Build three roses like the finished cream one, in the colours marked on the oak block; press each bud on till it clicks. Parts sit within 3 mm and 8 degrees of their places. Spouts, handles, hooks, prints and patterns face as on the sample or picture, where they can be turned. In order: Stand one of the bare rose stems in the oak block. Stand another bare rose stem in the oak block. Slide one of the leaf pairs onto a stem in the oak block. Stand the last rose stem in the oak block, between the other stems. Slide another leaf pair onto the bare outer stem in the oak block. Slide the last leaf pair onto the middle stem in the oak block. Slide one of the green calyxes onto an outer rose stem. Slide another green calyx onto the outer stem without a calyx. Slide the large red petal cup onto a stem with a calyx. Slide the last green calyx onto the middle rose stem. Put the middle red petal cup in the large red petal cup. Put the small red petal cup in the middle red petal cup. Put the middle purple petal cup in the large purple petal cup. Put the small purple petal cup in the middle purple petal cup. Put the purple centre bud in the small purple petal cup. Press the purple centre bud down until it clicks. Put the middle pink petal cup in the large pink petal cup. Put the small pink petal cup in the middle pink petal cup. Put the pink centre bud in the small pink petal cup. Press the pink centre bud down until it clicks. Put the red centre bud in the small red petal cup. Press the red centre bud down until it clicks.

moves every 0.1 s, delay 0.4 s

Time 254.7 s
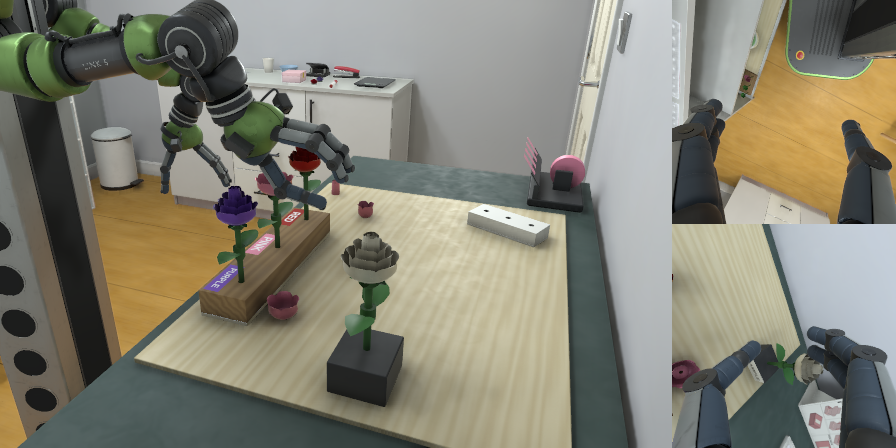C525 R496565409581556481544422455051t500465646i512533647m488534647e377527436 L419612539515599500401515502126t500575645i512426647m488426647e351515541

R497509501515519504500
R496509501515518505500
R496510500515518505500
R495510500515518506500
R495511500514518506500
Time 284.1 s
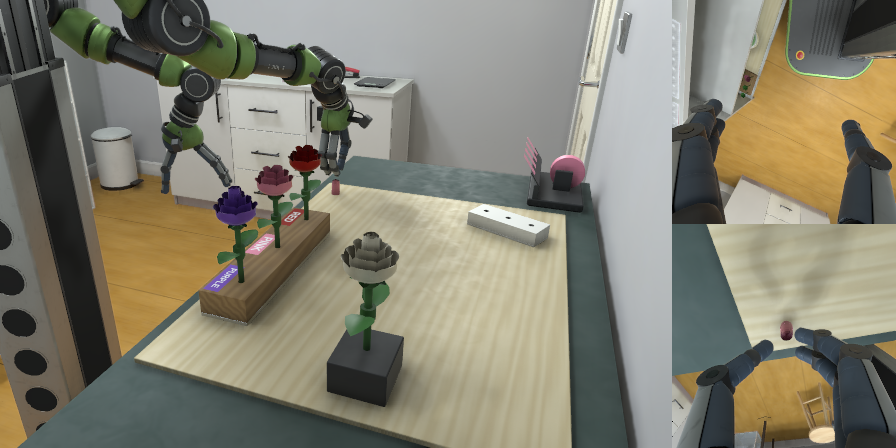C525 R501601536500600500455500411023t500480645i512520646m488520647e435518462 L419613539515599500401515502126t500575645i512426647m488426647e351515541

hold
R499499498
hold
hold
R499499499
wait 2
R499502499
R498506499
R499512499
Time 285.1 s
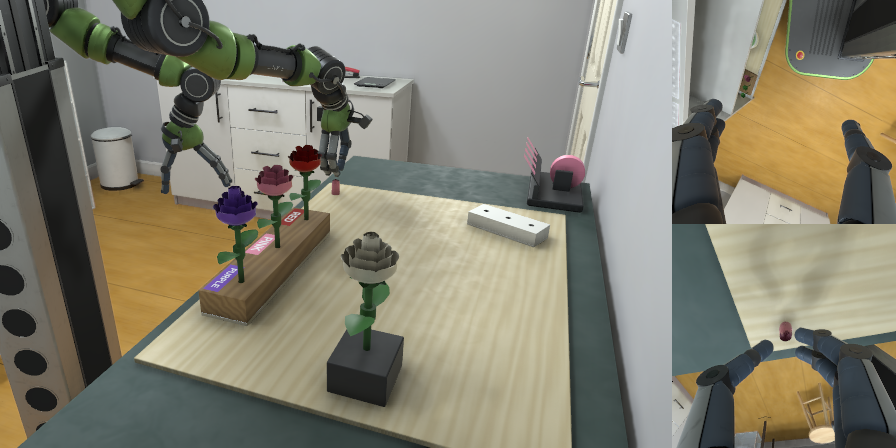C525 R501601536500600500455500411023t500480645i512520646m488520647e435518462 L419613539515599500401515502126t500575645i512426647m488426647e351515541

R499515499
R499515499
R499512498t500503500i500497500m500495499
R499507499t500504500i500496500m500494499
Rt500504500m500494499
R499501499t500504500i500496500m500495500
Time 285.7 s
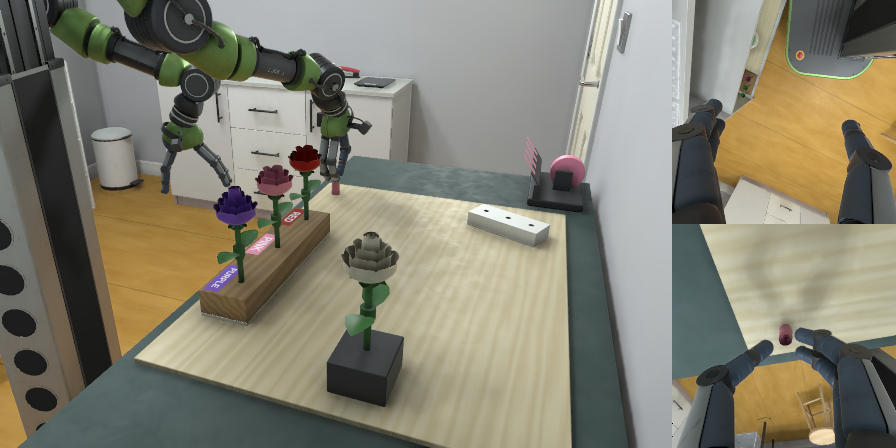C525 R501605536500600500455500411023t500480645i512520646m488520647e436517463 L419613539515599500401515502126t500575645i512426647m488426647e351515541

Rt500504500i500496500m500496500
Rt500499500i500496500m500501500
Ri500496500m500501500
Ri500496500
Rt500501500i500500499m500499500
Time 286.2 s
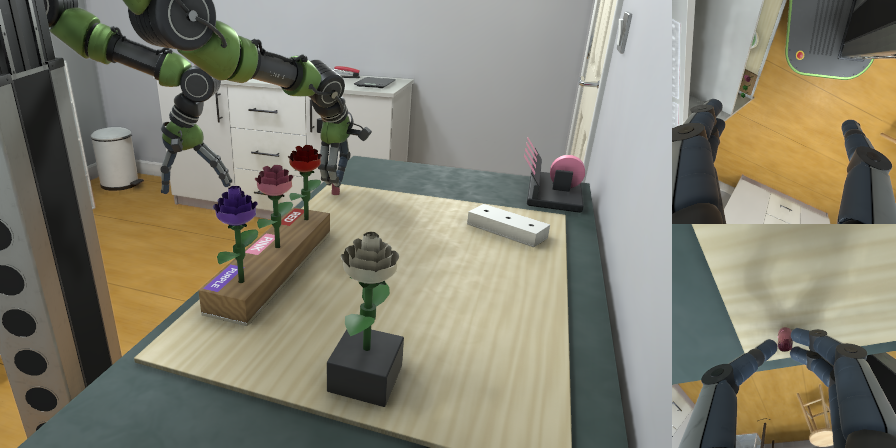C525 R500608536500600500455500411013t500484645i512516646m488513647e437516464 L419613539515599500401515502126t500575645i512426647m488426647e351515541

R499496499t500504499i500500499m500497499
R499491499
R497481497i500499500
R493471492
R486462484i500498499
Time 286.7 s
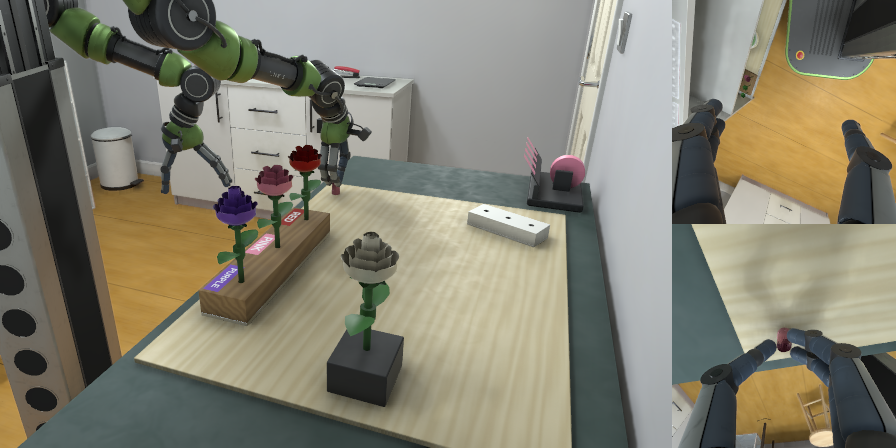C525 R500608536500600500455500411013t500483645i512512646m488514647e437516464 L419613539515599500401515502126t500575645i512426647m488426647e351515541

R477457474
R470455464
R465455457500499500500
R464457452
R464460448499498501500
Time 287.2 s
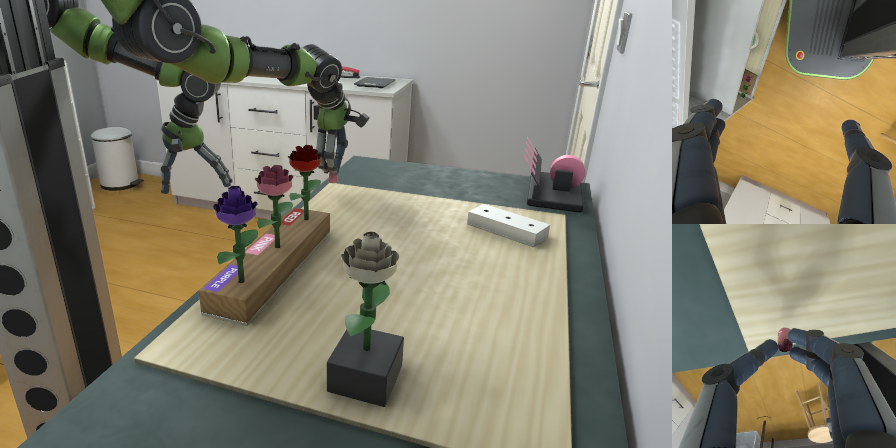C525 R498598533500600500455500411011t500485645i512513646m488513646e432520459 L419613539515599500401515502126t500575645i512426647m488426647e351515541

R466462446499497501500
R468465443499496501500
R472466441500496501500
R475468439500496500500
R479470436499496500500
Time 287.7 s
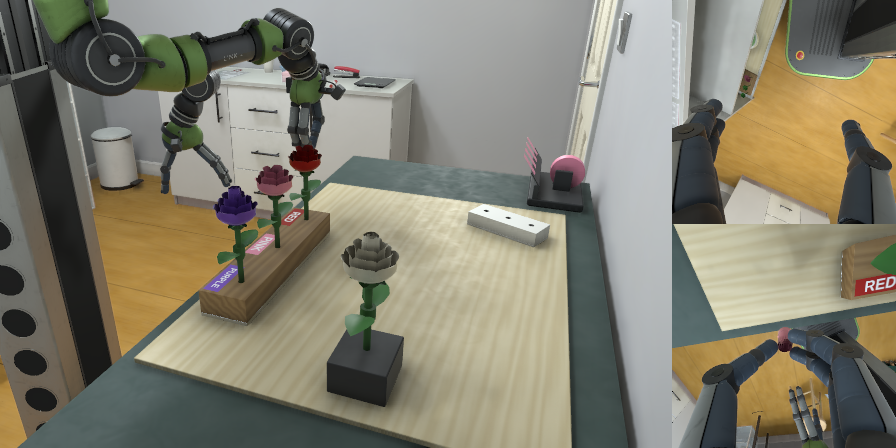C525 R485581515501600500456501410011t500484645i512513646m488513646e415528442 L419613539515599500401515502126t500575645i512426647m488426647e351515541

R483472434499496500500
R487474433
R492476432499497501500
R496478432
R500481432
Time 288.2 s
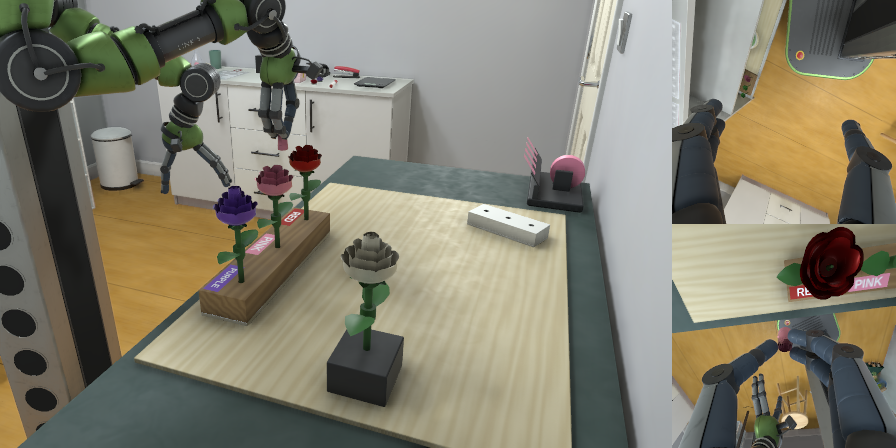C525 R474567491501600501461501408011t500484645i512513646m488513646e399530427 L419613539515599500401515502126t500575645i512426647m488426647e351515541

R503486435
R505492442
R505498454
R504504468
R503507480
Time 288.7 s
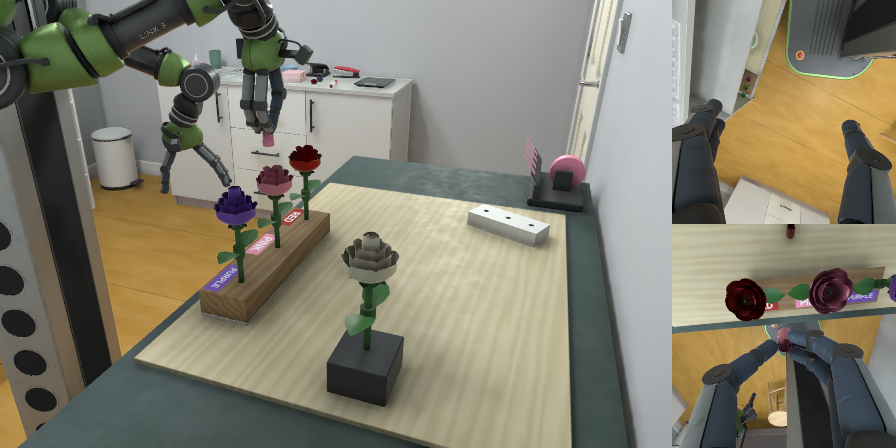C525 R471558463500600500464500407011t500484645i512513646m488513646e387529424 L419612539515599500401515502126t500575645i512426647m488426647e351515541

hold
hold
hold
hold
hold
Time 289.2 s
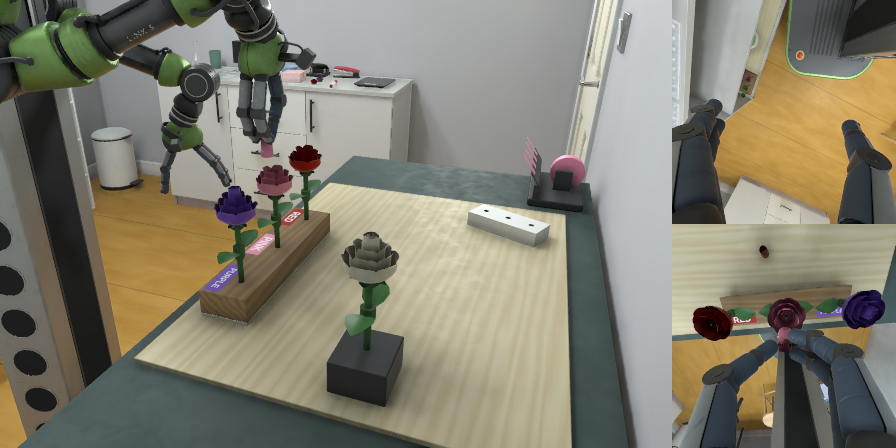C525 R473558448500600500464500407011t500484645i512513646m488513646e385529428 L419612539515599500401515502126t500575645i512426647m488426647e351515541

Ri500499500
hold
hold
hold
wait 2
R500500501
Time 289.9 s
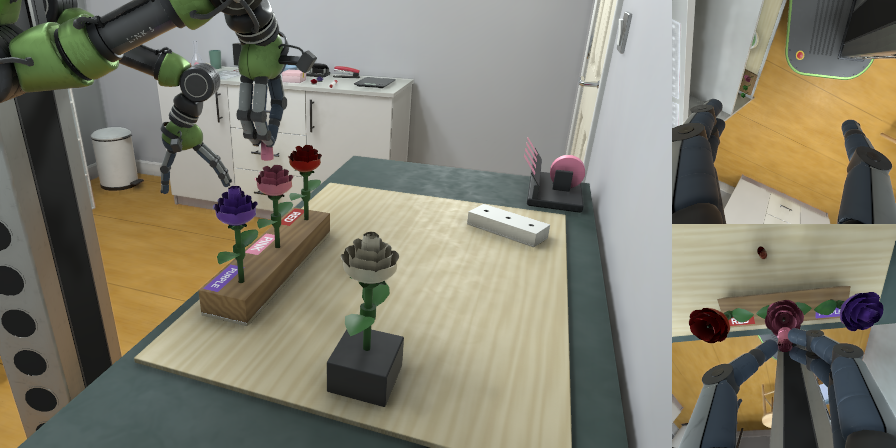C525 R473558447500600500464500407011t500485645i512513646m488513646e385529428 L419612539515599500401515502126t500575645i512426647m488426647e351515541

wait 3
R501503500
R503507499
R506511498
R508514497
R507514498
R504512499
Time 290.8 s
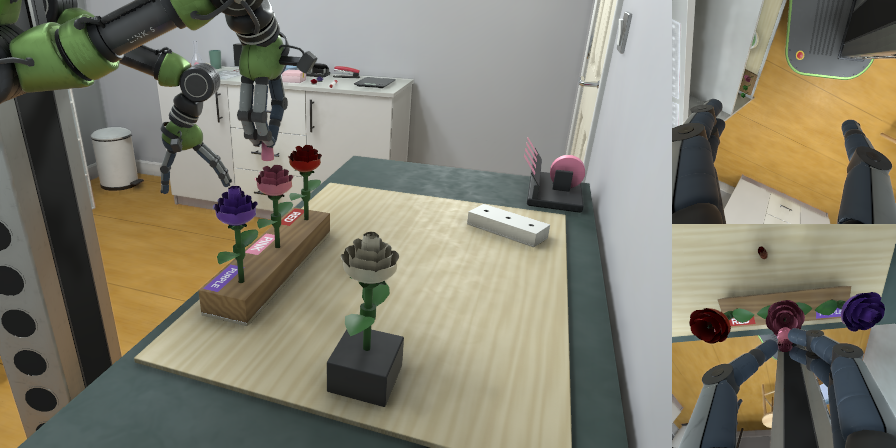C525 R473559448500600500464499407011t500485645i512513646m488513646e385529428 L419612539515599500401515502126t500575645i512426647m488426647e351515541

R501510499
R500508499
R499507499
R500507499
hold
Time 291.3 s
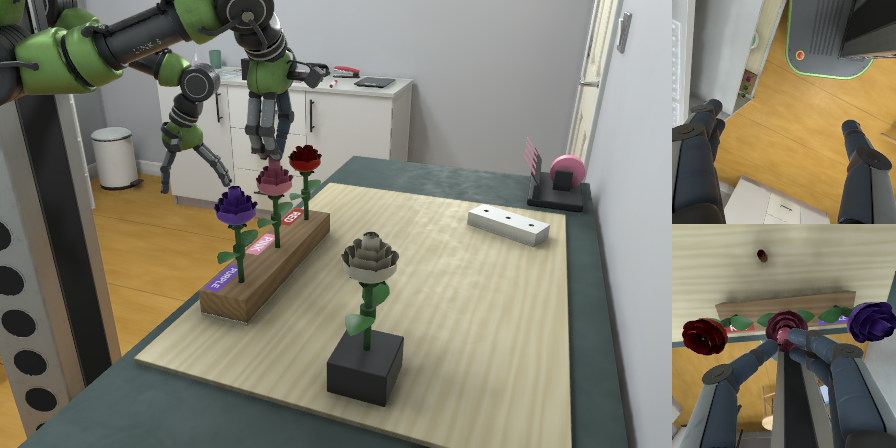C525 R476564447500600500464499407011t500485645i512513646m488513646e386529428 L419612539515599500401515502126t500575645i512426647m488426647e351515541

hold
hold
hold
R499500500
Rt500502499i500499500
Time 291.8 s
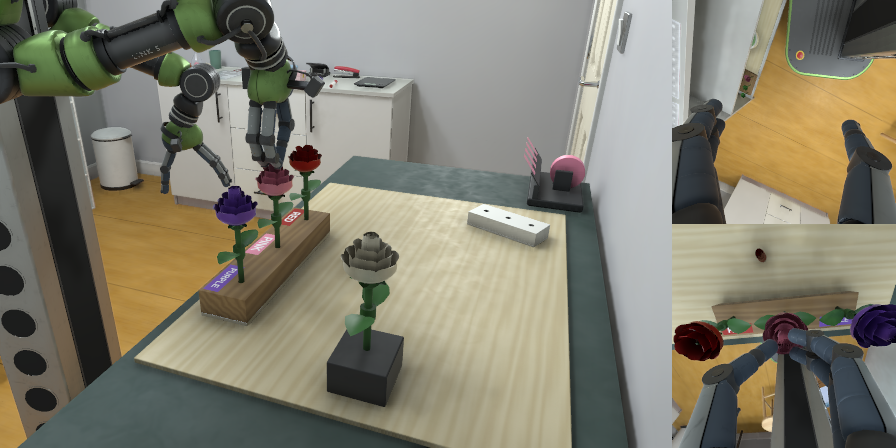C525 R476567446500600500464500407011t500485645i512513646m488513646e385529428 L419612539515599500401515502126t500575645i512426647m488426647e351515541

R499501500t500501500m500499500
R500502500t500499500i500501500m500501500
Rt500497500i500502500m500503500
R500500500i500503500
R500497500t500498500
R500494501
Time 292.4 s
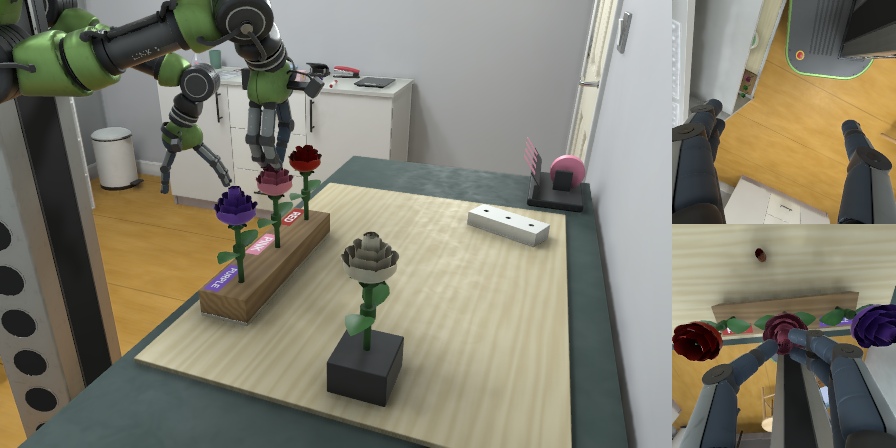C525 R475567446500600500464500407012t500484645i512513646m488513647e385529428 L419612539515599500401515502126t500575645i512426647m488426647e351515541

R500493501i500502500m500502500
Rt500504500i500496500m500495500
Rm500495500
R499500500m500495500
Rt500504500i500496500m500496500
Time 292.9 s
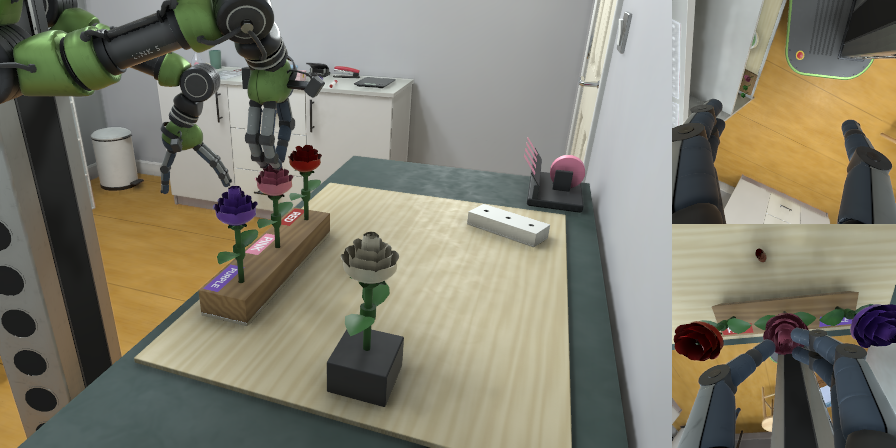C525 R476566447500600500464500407018t500482645i512516646m488516646e385529428 L419612539515599500401515502126t500575645i512426647m488426647e351515541

Rt500504500
Rt500501500i500499500
Rt500504498i500497498m500496498
hold
Ri500496499m500496499
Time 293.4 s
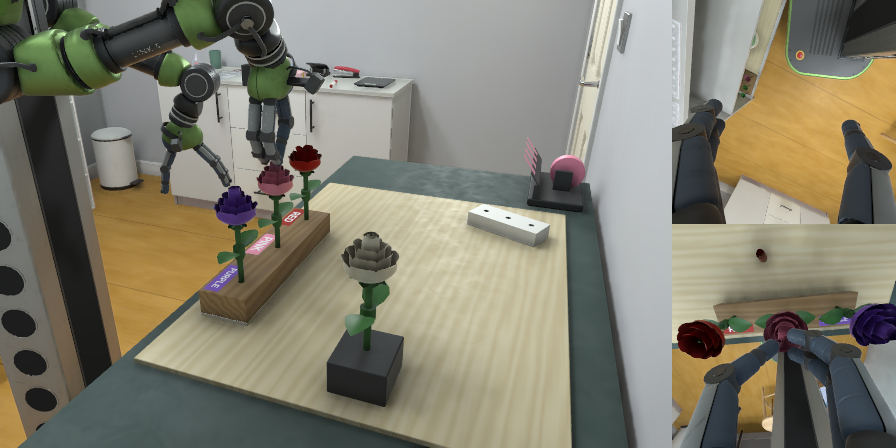C525 R475566447500600500464500407008t500487645i512512646m488511647e385529428 L419612539515599500401515502126t500575645i512426647m488426647e351515541

Rt500504499m500496499
Rt500504499i500496499
Rt500505499i500496499m500496499
R500502500t500505498m500496498
R500505500t500505498i500495498m500495498
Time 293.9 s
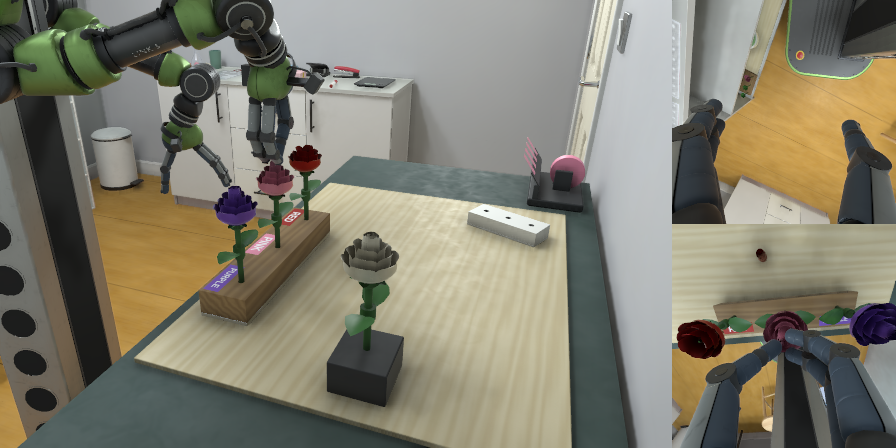C525 R475566447500600500464500407003t500489644i512510646m488508646e385529428 L419612539515599500401515502126t500575645i512426647m488426647e351515541

R500507500t500505498
R500508500
R499508499
R499508499500500500500
Rt500505498i500494498
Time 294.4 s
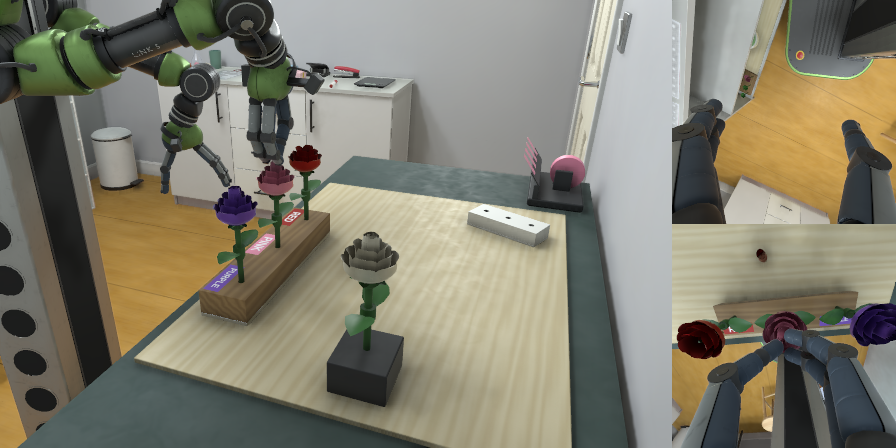C525 R476566447500600500464500407000t500491644i512509646m488507646e385529428 L418612539515599500401515502126t500575645i512426647m488426647e351515541

Rt500506498m500494498
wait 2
R500504499
R500501499
R500498499
R500495499
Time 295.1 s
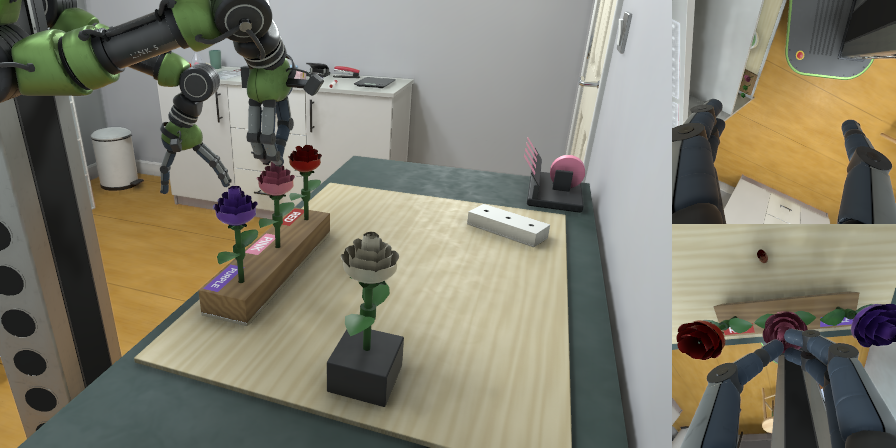C525 R476566447501600500464500407000t500491643i512509646m488507646e385529428 L418613539515599500401515502126t500575645i512426647m488426647e351515541

R500493500t500501499i500498498m500499498
R500492500t500494501i500505500m500507500
R499491500t500488502i500511501m500513501
R499491500
R500493500t500493501m500508501
R500495500
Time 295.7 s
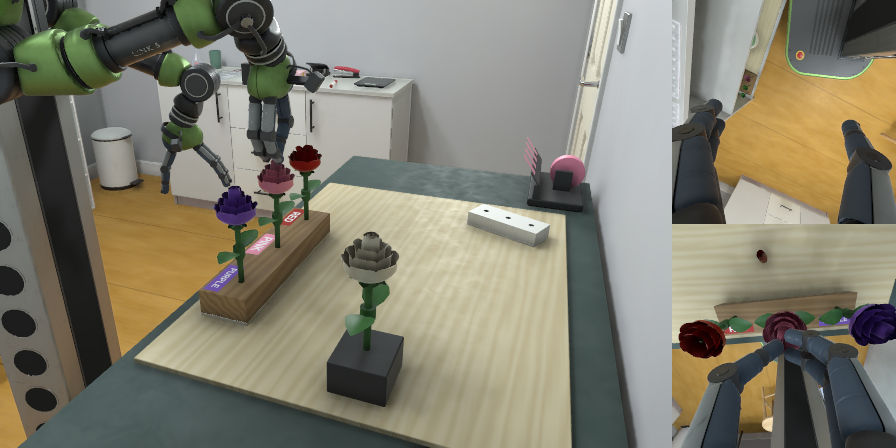C525 R476565447500600500464500407000t500491644i512509645m488507645e385529428 L419612539515599500401515502126t500575645i512426647m488426647e351515541

hold
hold
hold
hold
hold
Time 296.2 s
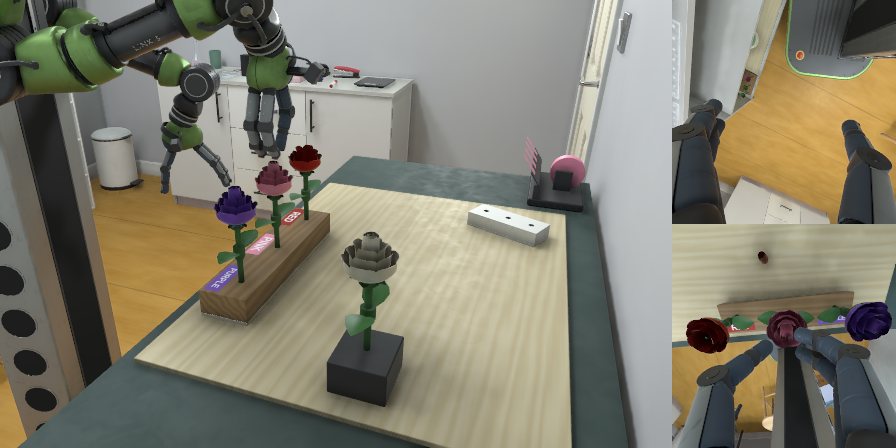C525 R476562447500600500464500407024t500479646i512520647m488520647e386529428 L419612539515599500401515502126t500575645i512426647m488426647e351515541

hold
hold
hold
R500499500
R500494500
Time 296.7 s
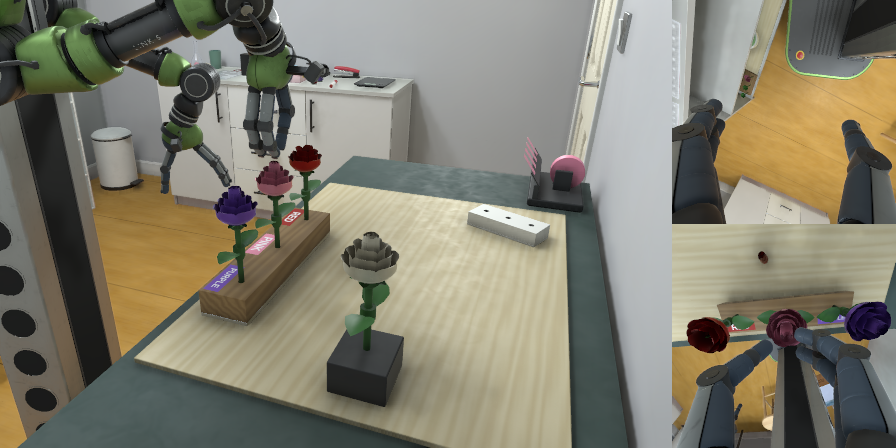C525 R476562447500600500464500407024t500479646i512520647m488520647e386529428 L419612539515599500401515502126t500575645i512426647m488426647e351515541

R502488500m500499500
R510483499
R520483499
R533499498
R542519498
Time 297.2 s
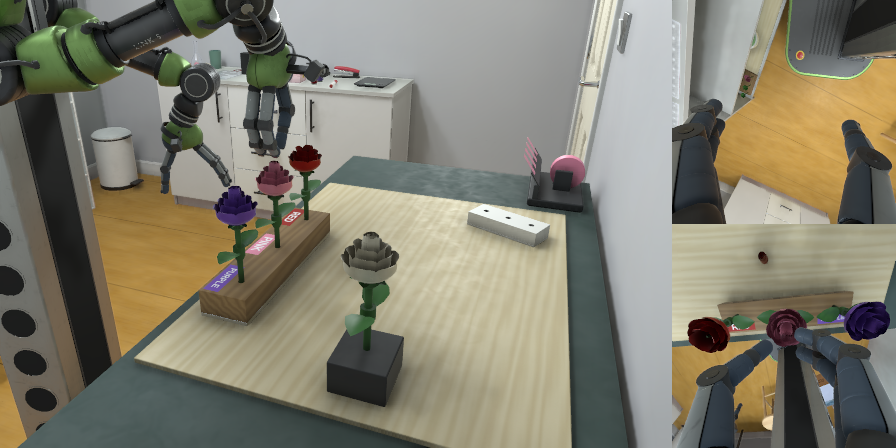C525 R476561447500600500464500407024t500479646i512520647m488520647e386529428 L419612539515599500401515502126t500575645i512426647m488426647e351515541

R545537498500499500500
R544547498500498500500
R539554498500497500500
R535558498500497499500
R530560498500496499500
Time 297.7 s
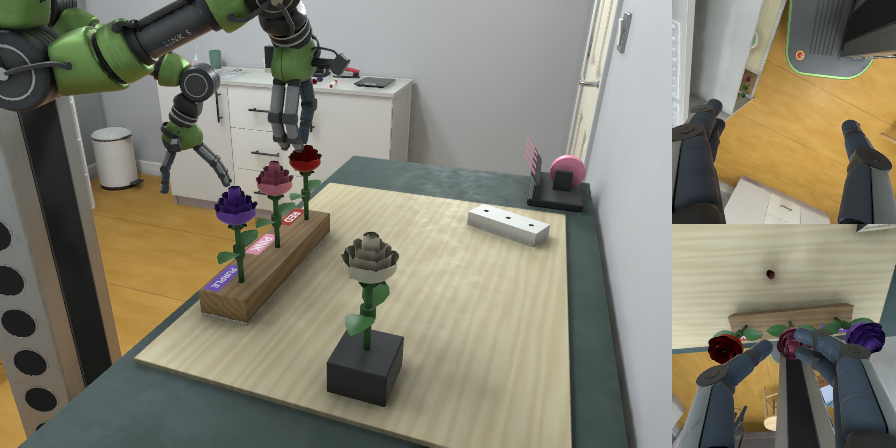C525 R486560446500600500464500407024t500479646i512520647m488520647e397530429 L419612539515599500401515502126t500575645i512426647m488426647e351515541

R526559499500496499500
R519555499
R513548500500498499500
R507537499500498499500
R503526500
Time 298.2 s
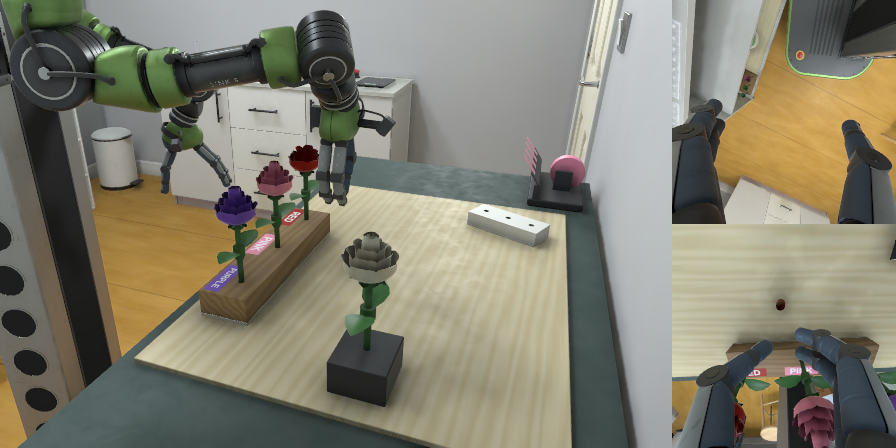C525 R502583445499600500468500405024t500479646i512520647m488520647e410530429 L419612539515599500401515502126t500575645i512426647m488426647e351515541

R500515500
R499507500
hold
hold
hold
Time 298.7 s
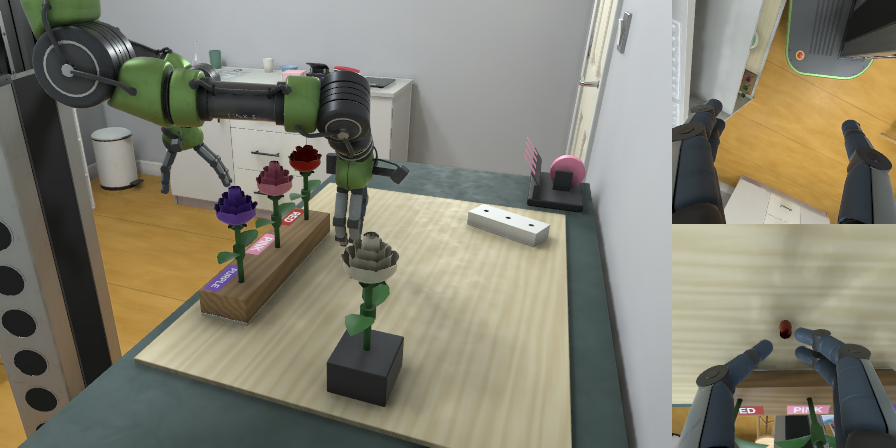C525 R507600445500600500471500404024t500479646i512520647m488520647e417529429 L419613539515599500401515502126t500575645i512426647m488426647e351515541

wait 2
R499502500
R500506500
R500512500
R500516500
R499515500
R499512500t500504500i500495500m500495500
R499507500t500505500
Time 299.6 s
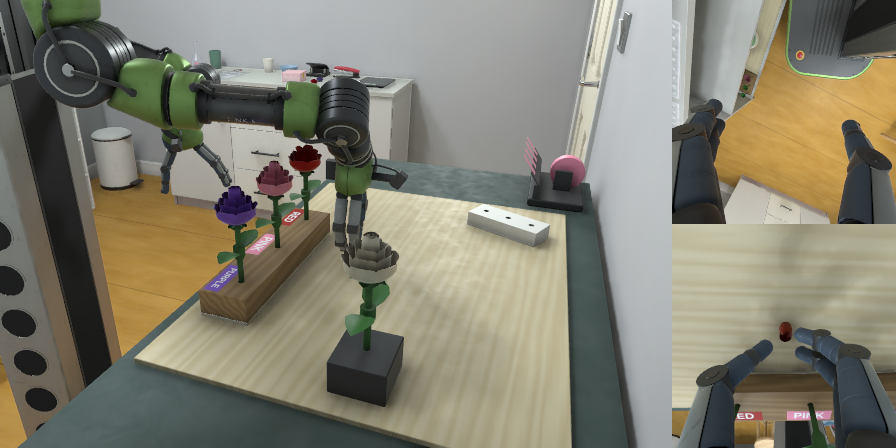C525 R507602445500600500471500404024t500479646i512520647m488520647e417529429 L419613539515599500401515502126t500575645i512426647m488426647e351515541

R499504500t500505500i500494500m500494500
Rt500505500i500494500m500494500
Rt500505500i500494500m500494500
Rt500500499i500494500m500499500
Rt500503499i500498499m500497499
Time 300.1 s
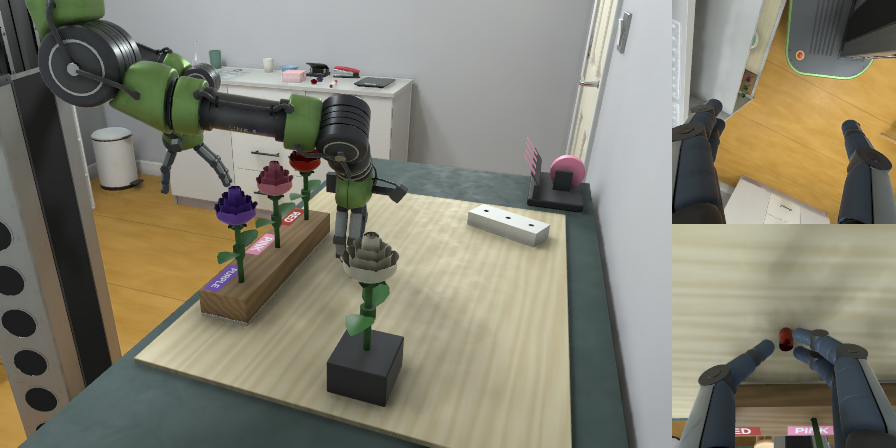C525 R507607445500600500471500404018t500482646i512517647m488516647e419529429 L419613539515599500401515502126t500575645i512426647m488426647e351515541

Rt500505498i500498498m500496498
hold
R499497500t500504499
R499492500
R499483500
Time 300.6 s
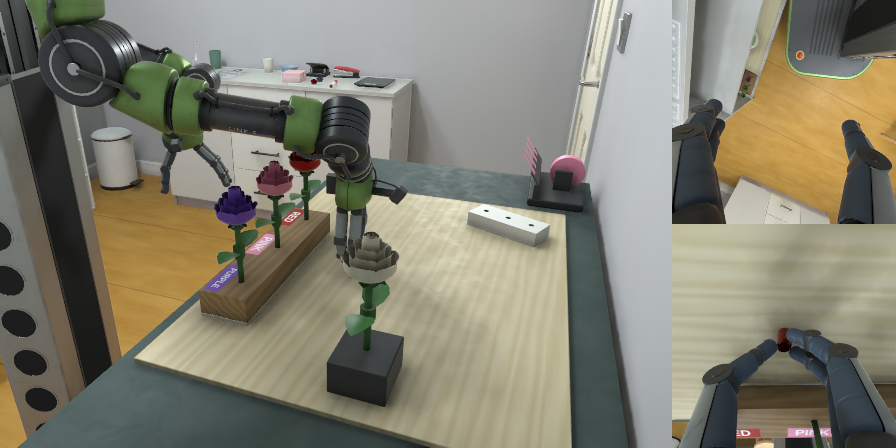C525 R507608445500600500471500404011t500484646i512511647m488513647e419529429 L419613539515599500401515502126t500575645i512426647m488426647e351515541

R499472501
R497461503
R495450506
R490443511
R487439516500499500500
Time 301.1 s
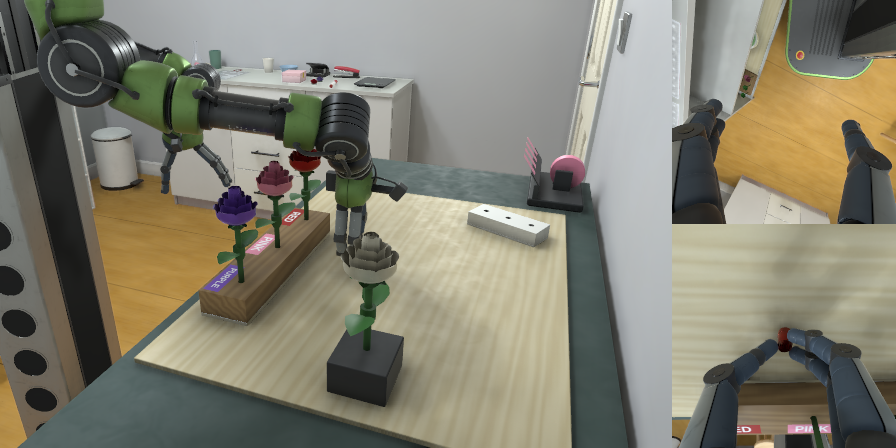C525 R507606445500600500471500404011t500485646i512512646m488512647e418529429 L419613539515599500401515502126t500575645i512426647m488426647e351515541

R483439521500498500500
R479441525500497501500
R476445530500496501500
R473448534501496501500
R470454537501496500500
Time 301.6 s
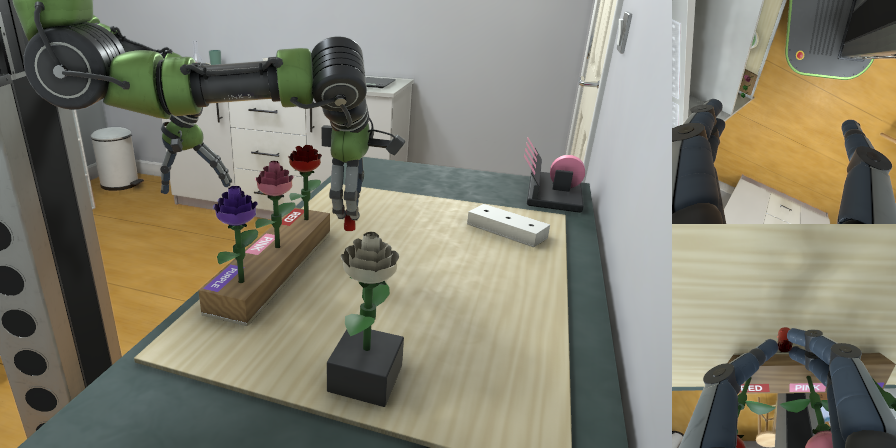C525 R505586448501600500471500404011t500485646i512512646m488512647e413530429 L419613539515599500401515502126t500575645i512426647m488426647e351515541

R468460540501496500500
R468470540500496500500
R470482537
R476494529500498501500
R484503519
